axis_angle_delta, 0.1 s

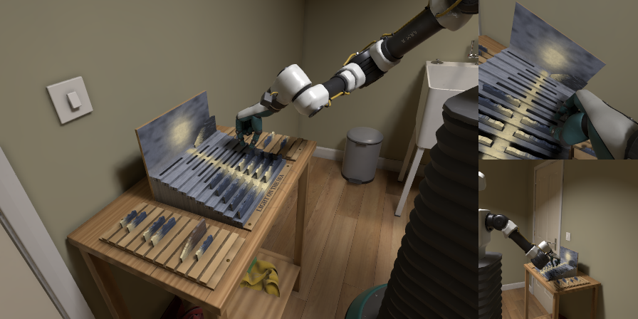R 387 -518 951, 13 -2 -99, 42 -90 8, 5, tips 15 32 125, 16 61 126, 6 44 74, -10 40 66, -21 39 60. Base. Camera 800 117 1354, -44 -73 -52, -84 54 -6

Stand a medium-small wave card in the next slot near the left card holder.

position: -0.4 -0.7 0.8; rotation: -0.87 0.41 0.27 3.6; gripper: 0.4; thumb: 0.0 0.0 0.0; index: 0.0 0.0 0.0; middle: 0.0 0.0 0.0; ring: 0.0 0.0 0.0; little: 0.0 0.0 0.0
base: 0.0 0.0 0.0
